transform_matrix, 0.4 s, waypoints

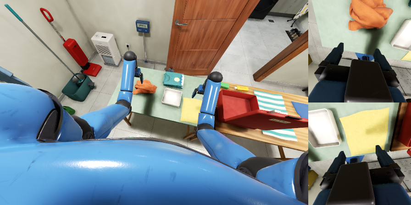R 558 -251 1028, 0 0 -100, 0 -100 0, 94. L 591 269 1057, 0 0 -100, 0 -100 0, 94. Base. Head 12 63. Camera 92 13 1723, 45 9 -89, 20 -98 0
right matrix: 1.000 0.000 0.000 0.558 0.000 -1.000 0.000 -0.251 0.000 0.000 -1.000 1.028; gripper: 0.094
left matrix: 1.000 0.000 0.000 0.591 0.000 -1.000 0.001 0.269 0.000 -0.001 -1.000 1.057; gripper: 0.094
base: 0.000 0.000 0.000
head: 0.206 1.097

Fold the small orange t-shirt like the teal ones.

left matrix: 1.000 0.000 0.000 0.592 0.000 -1.000 0.000 0.269 0.000 0.000 -1.000 1.056
base: 0.042 0.109 0.000
